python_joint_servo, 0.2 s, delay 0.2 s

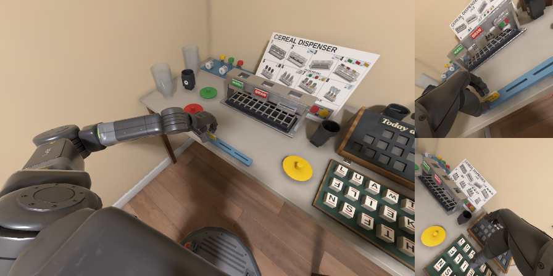R joints 111 72 -77 130 -106 80 -125, 434 -258 304, 17 2 -98, 98 8 18, 96, tips 15 -12 123, 21 106 124, 4 106 125, -13 107 122, -28 104 102. L joints 43 62 -53 123 32 -56 48, 476 223 48, 19 -5 -98, -95 25 -19, 15, tips 15 -32 124, 23 -62 125, 6 -62 125, -10 -40 66, -21 -39 60. Torso joints 244. Base. Head 26 48. Camera 104 34 545, 54 29 -79, 43 -90 -4
right.servo_j([1.938, 1.257, -1.348, 2.268, -1.847, 1.397, -2.188])
right.gripper.move(0.096)
right.move_thumb(0.015, -0.012, 0.123)
right.move_index(0.021, 0.106, 0.124)
right.move_middle(0.004, 0.106, 0.125)
right.move_ring(-0.013, 0.107, 0.122)
right.move_little(-0.028, 0.104, 0.102)
left.servo_j([0.746, 1.080, -0.930, 2.148, 0.556, -0.981, 0.840])
left.gripper.move(0.015)
left.move_thumb(0.015, -0.032, 0.124)
left.move_index(0.023, -0.062, 0.125)
left.move_middle(0.006, -0.062, 0.125)
left.move_ring(-0.010, -0.040, 0.066)
left.move_little(-0.021, -0.039, 0.060)
torso.move(0.244)
base.move(0.000, 0.000, 0.000)
head.move(0.449, 0.832)

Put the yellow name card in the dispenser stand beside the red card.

left.servo_j([0.738, 1.072, -0.934, 2.138, 0.546, -0.976, 0.840])
